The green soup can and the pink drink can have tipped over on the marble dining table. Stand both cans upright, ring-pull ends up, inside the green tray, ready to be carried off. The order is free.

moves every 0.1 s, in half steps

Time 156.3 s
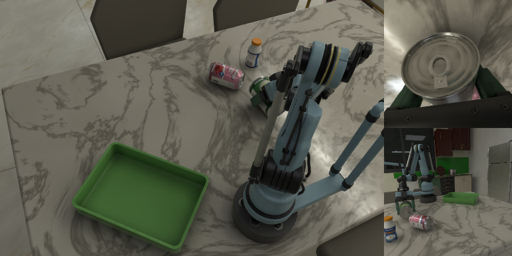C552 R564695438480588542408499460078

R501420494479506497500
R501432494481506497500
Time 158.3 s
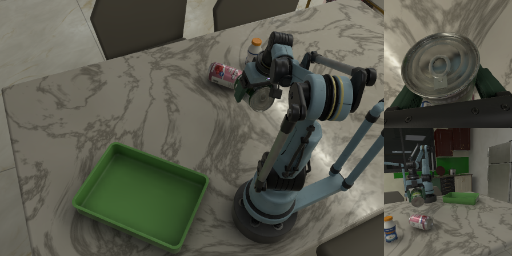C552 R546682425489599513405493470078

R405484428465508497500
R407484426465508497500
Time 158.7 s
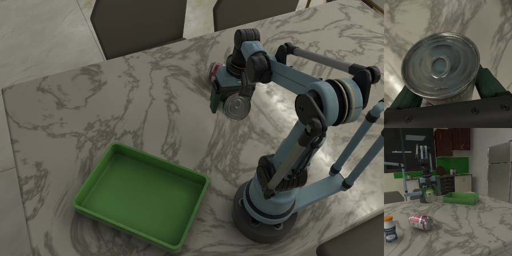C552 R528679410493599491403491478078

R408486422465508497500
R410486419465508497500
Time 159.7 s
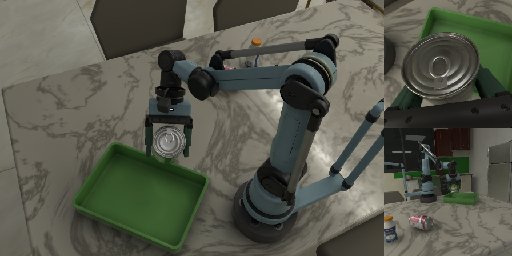C552 R488675367496580440400493498078

R428500403463510497500
R430510405463510497500
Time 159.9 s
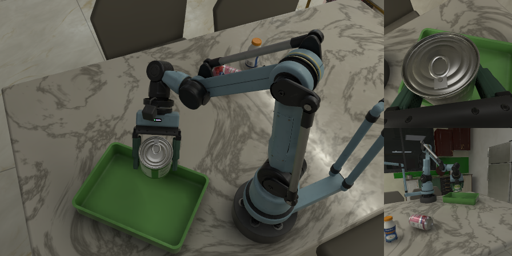C552 R481675358495572431400495502078

R435520408465510497500
R450540430467508498500
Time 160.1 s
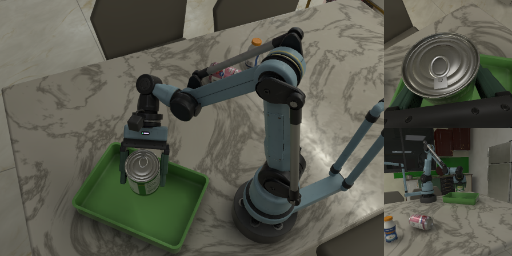C552 R475677348494564423400497506078

R465556454471508498500
R483562478478506499500
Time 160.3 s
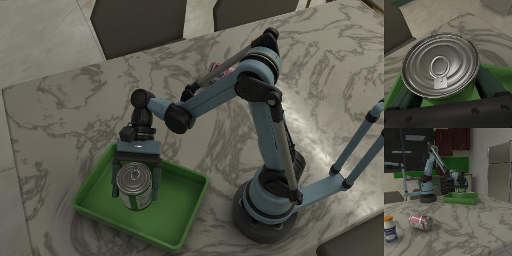C552 R471682343493556418400499508078

R493556491484504498500
R498542498
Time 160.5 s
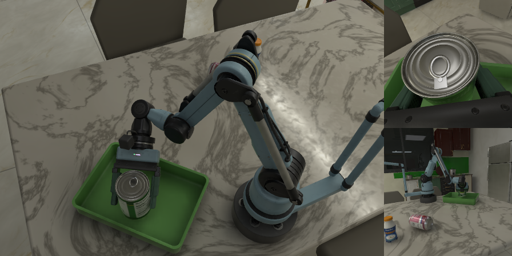C552 R470688342492551414400500510078

R498526500
R500512500
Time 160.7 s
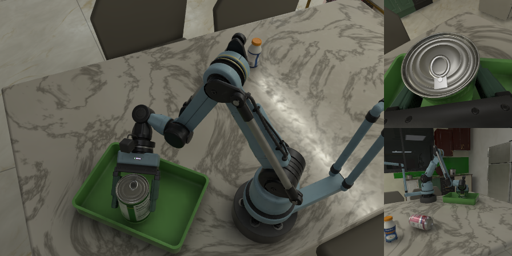C552 R470691342492550414400500510078

hold
hold
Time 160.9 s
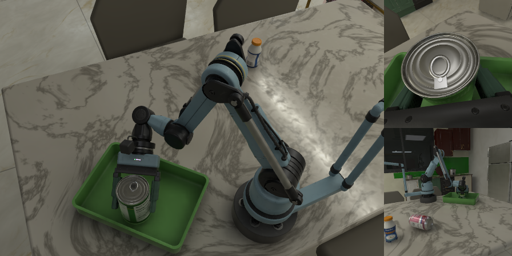C552 R470692342492550414400500510078

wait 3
R500496502
hold
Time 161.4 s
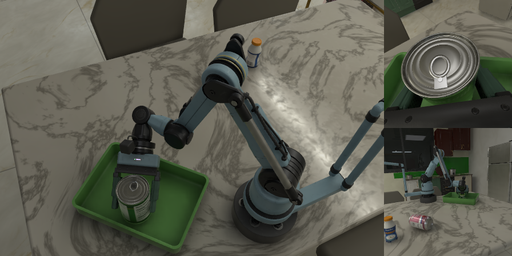C552 R470692342492550414400500510078

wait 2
R500500500
R500504500
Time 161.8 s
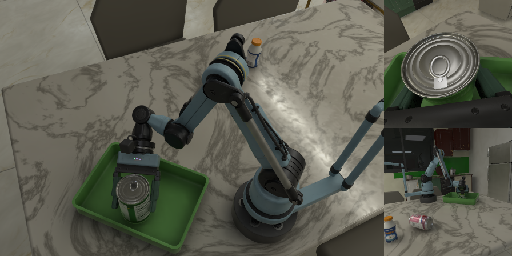C552 R470692342492550414400500510078

R500506500
R500508500
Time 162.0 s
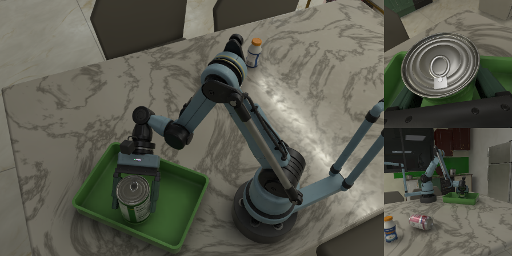C552 R470693342492550414400500510078

R500508500
R498508500
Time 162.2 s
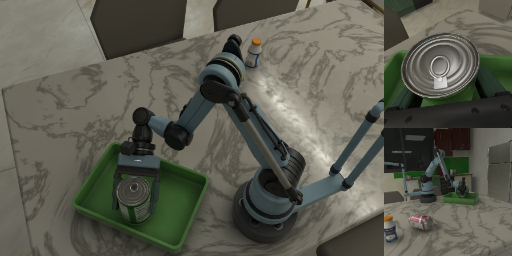C552 R470694342492550414400500510078

R498506500
R500504500
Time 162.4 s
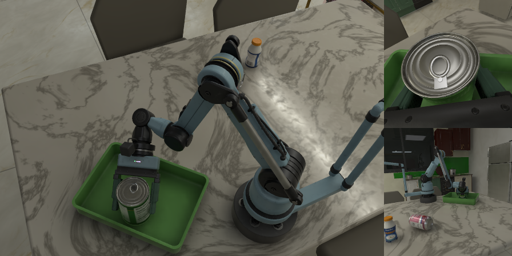C552 R470694342492550414400500510078

R502504500
R500504502
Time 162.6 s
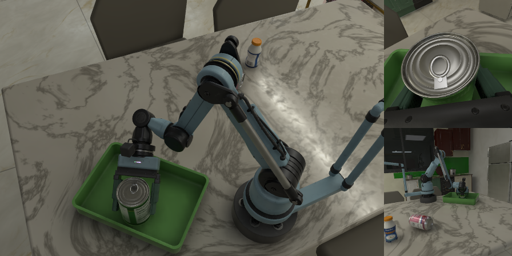C552 R470695342492550414400500510078

R500498500
hold
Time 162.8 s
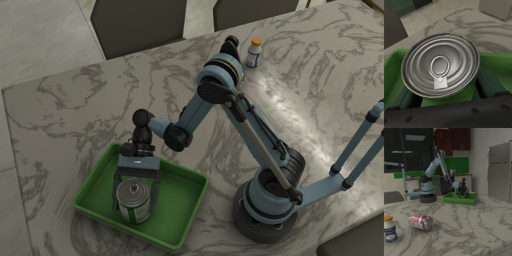C552 R470695342492550414400500510078

R500498500
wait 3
R500500500500500500515
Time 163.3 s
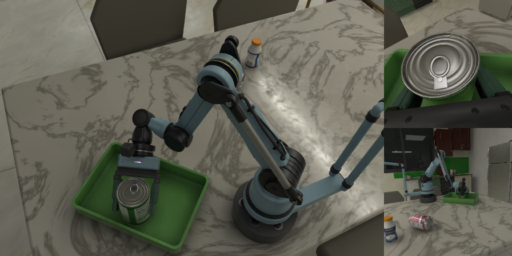C552 R470695342492550414400500510078

hold
hold
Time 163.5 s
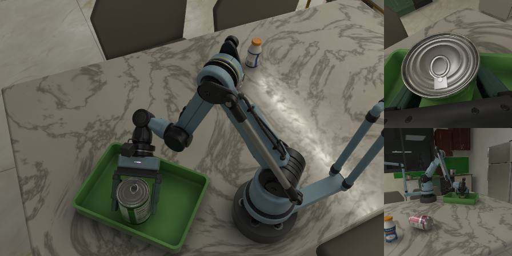C552 R470695342492550414400500510090

hold
R500498502
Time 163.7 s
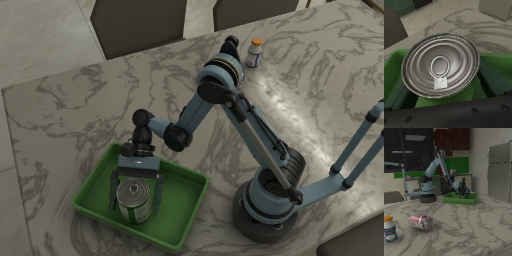C552 R470695342492550414400500510093

R501484504
R501466508
